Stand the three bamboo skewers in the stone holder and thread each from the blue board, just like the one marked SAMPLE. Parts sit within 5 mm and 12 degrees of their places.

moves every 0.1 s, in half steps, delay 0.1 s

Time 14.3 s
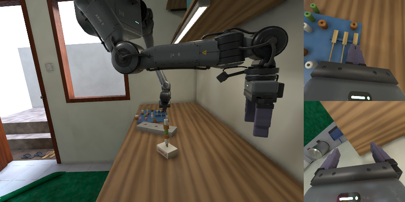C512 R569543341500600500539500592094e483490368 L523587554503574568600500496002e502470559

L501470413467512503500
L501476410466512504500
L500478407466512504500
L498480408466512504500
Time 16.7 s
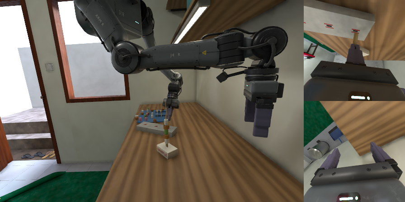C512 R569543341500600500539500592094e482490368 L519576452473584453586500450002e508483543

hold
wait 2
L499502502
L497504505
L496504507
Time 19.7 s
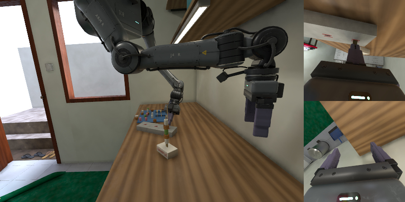C512 R569543341500600500539500592094e482490368 L520584454465571439587500450002e509485540

L500502500500494500500
L502502501500486500500
hold
L499500502500496500500
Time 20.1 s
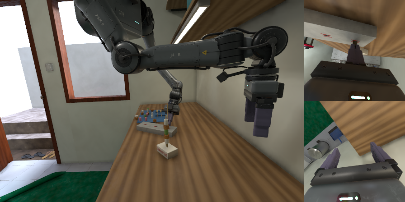C512 R569543341500600500539500592094e483490368 L520584454469571437590500456002e507485541

hold
hold
L500500500500498500500
L500500500500496500500
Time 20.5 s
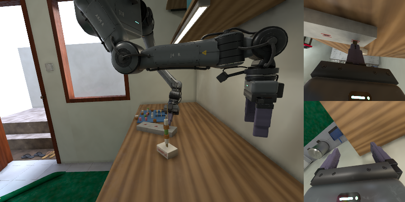C512 R569543341500600500539500592094e483490368 L520584454470571436590500457002e506485541

L500500500500492500500
L500500500500488500516
hold
hold
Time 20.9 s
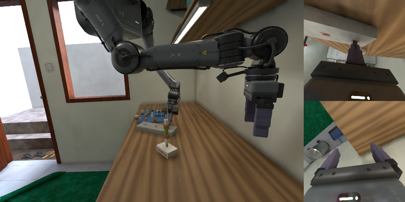C512 R569543341500600500539500592094e483490368 L520584454474571434593499462002e504485543

hold
hold
hold
hold
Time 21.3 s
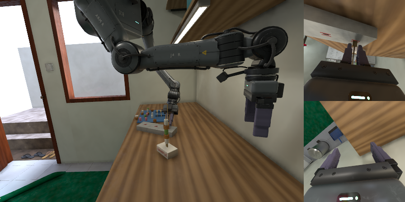C512 R569543341500600500539500592094e483490368 L520584454474571434593500462018e504485543

hold
L508494522
L515486547503498499500
L513486575515496495500
L505492589524494492500
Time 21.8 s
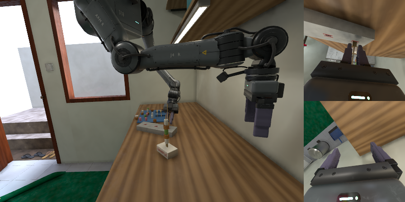C512 R569543341500600500539500592094e483490368 L522583461475573436593500463018e504479549

L497500586531492489500
L490506579534492488500
L487508575534492488500
L487508575534492488500
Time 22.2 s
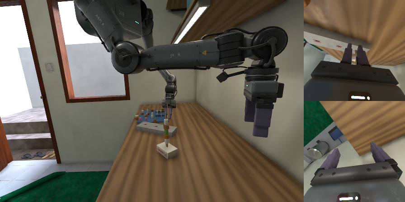C512 R569543341500600500539500592094e483490368 L521583480485588454595500468018e500470559

L487506575535492489500
L487506575535492489500
L487506575535492489500
L487506575534492491500
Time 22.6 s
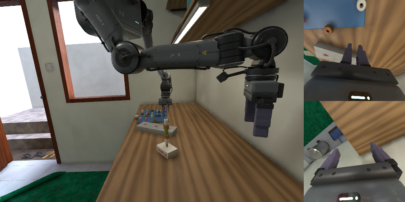C512 R569543341500600500539500592094e483490368 L518584497494598479597500475018e497464564

L486504577536492492500
L486504577536492492500
L486502574536492492500
L484502576536492492500
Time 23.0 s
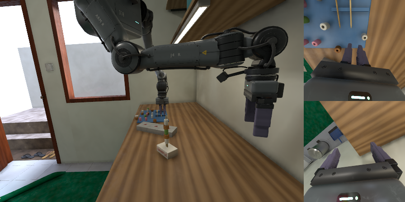C512 R569543341500600500539500592094e483490368 L515585514501600506598500481018e496461566

L484502576538490493500
L484502576537490495500
L486500574537492495500
L483500577537492495500
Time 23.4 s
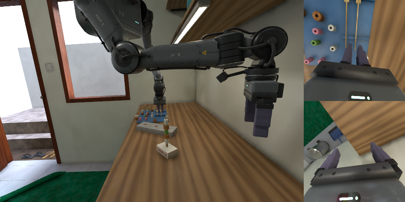C512 R569543341500600500539500592094e483490368 L512585531504594533599500488018e494462565

L484498576535492497500
L484498576537492498500
L486498570535492497500
L484498561532494499500
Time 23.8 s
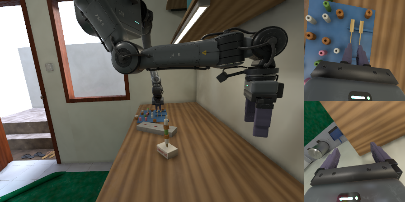C512 R569543341500600500539500592094e482490368 L508585548504581558600500494018e493465563

L487498549524494499500
L494498532516496498500
L497498515507498500500
hold
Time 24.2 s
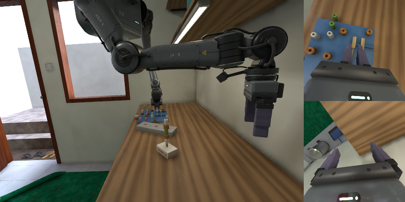C512 R569543341500600500539500592094e482490368 L506585558502571570600500497018e492467562

hold
hold
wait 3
L500520500
L500540500
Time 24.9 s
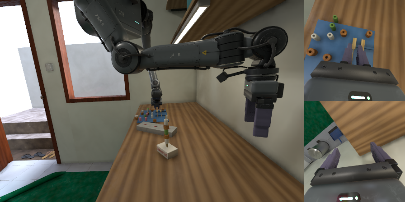C512 R569543341500600500539500592094e482490368 L506585558502571570600500498018e492468561

L501542498
L501532498
L500518500
hold
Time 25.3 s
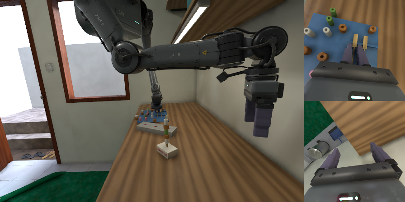C512 R569543341500600500539500592094e482490368 L506593558502571571600500498018e494473557

hold
L500498500500500500482
hold
L500500500
hold
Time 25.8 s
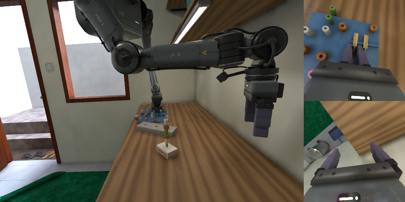C512 R569543341500600500539500592094e482490368 L506593558502571570600500498011e494473557

hold
hold
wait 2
L499480494498500499500
L499458483493502500500
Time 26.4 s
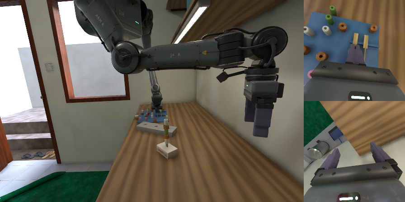C512 R569543341500600500539500592094e483490368 L506593557502571570600500498002e493472558

L500456460483508501500
L499468435473510502500
L499480421469512504500
L498486418466512504500
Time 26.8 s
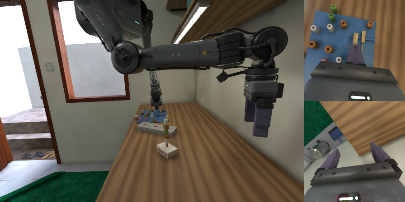C512 R569543341500600500539500592094e483490368 L506584546505581558600500492002e495464564

L497486417466512504500
L498486418466512504500
L498488418465514506500
L497486417465514506500
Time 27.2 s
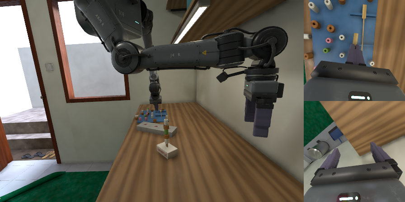C512 R569543341500600500539500592094e483490368 L505581528506593535598500482002e498460566

L495484419467512507500
L495486416466512509500
L494484417467512510500
L495484419467512510500
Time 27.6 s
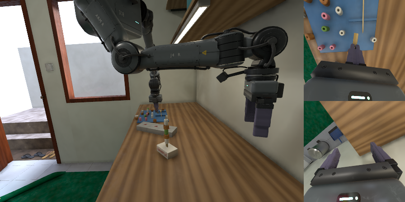C512 R569543341500600500539500592094e482490368 L504578509503600509596500472002e500459567

L495484419467512510500
L494484417466512512500
L492484416468514513500
L495488416470514514500
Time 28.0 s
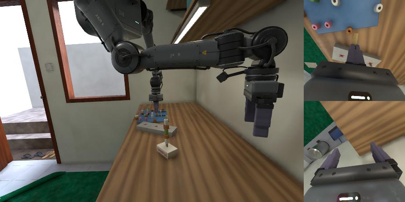C512 R569543341500600500539500592094e482490368 L503574491494599485593500463002e501461565

L495492416469512515500
L493496419469512515500
L491498422470512514500
L493502429474510514500
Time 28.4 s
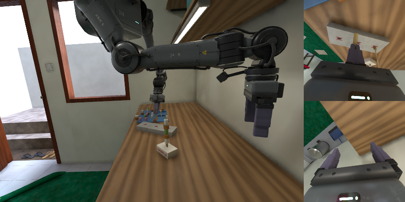C512 R569543341500600500539500592094e482490368 L501573472481591463589500454002e502468560

L495512452481508511500
L496520476488504507500
L497514493
hold
